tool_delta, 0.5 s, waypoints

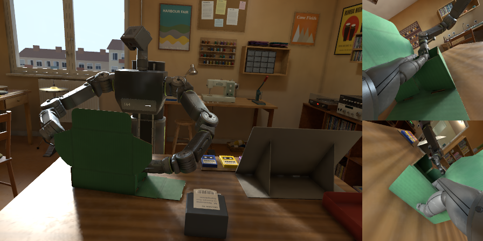R -365 465 911, 19 98 -10, 96 -20 -19, 4, tips 12 32 102, 17 47 104, 4 48 104, -11 50 101, -23 53 92. L -137 464 890, -56 80 21, 83 53 16, 39, tips 55 -75 73, 29 -122 80, 5 -131 84, -20 -124 78, -42 -106 65. Base. Camera 494, 1 25 97, 100 -6 0

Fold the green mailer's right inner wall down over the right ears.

R500500505506501501496t503521491i500491496m500494498r501499500l501497500 L498504506500501500506t505506502i500499499m500499498r500500500l499500499 B500500500
